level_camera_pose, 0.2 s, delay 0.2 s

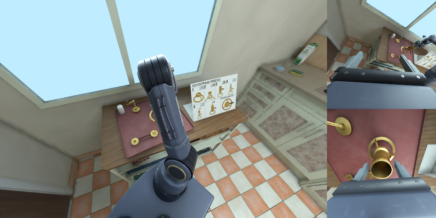R -42 560 563, 0 100 0, 92 0 40, 76. L -438 232 -31, -11 66 74, 82 -36 44, 110. Base. Head -47 49. Camera 732, 0 76 65, 100 0 0
R489640391500600500592500540076 L390558242489566574582464544110 B500500500 E500500

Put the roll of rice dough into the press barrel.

R479629392495600502586504550057 L391558242489566574582464544110
